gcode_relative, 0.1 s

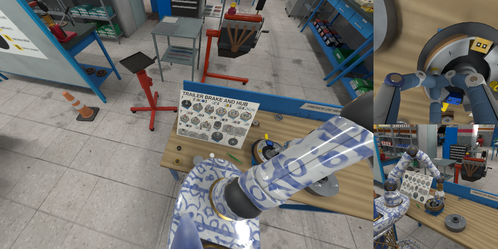R 349 -305 927, 0 0 -100, 26 97 0, 0, tips 0 -6 131, 5 3 132, -6 2 132. Base. Head 14 59. Camera 7 167 1598, 50 13 -85, 25 -97 0

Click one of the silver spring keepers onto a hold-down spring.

G91 G1 X1.4 Y0.7 Z17.4 A0.1 B0.1 C-2.0 S0.0
M100 (thumb) 0.0 -14.1 5.9
M100 (index) 15.9 8.8 9.4
M100 (middle) -15.8 9.3 9.4
